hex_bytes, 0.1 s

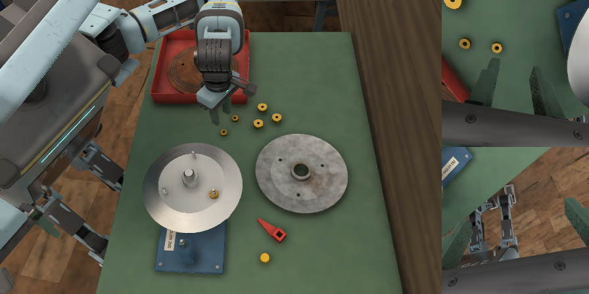R -329 527 144, 0 100 0, -49 0 -87, 110. L -42 739 586, 0 100 -1, -62 -1 -78, 37. Base. Camera 882, -5 84 55, 100 6 0

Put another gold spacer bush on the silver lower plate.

8008008008008008000007BF79A9527FC7F07ADAA8800800800
